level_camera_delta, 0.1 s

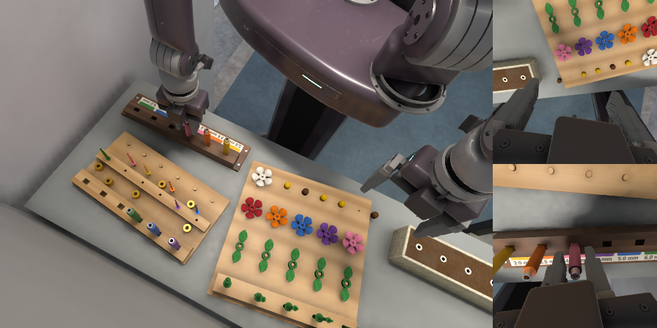R -82 581 360, 0 100 1, -95 0 31, 28. L 286 417 127, 1 100 0, -71 1 70, 94. Base. Camera 663, 9 91 41, 99 -10 0

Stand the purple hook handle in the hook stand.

R500494500500500500500 L500500500500500500500 B500500500
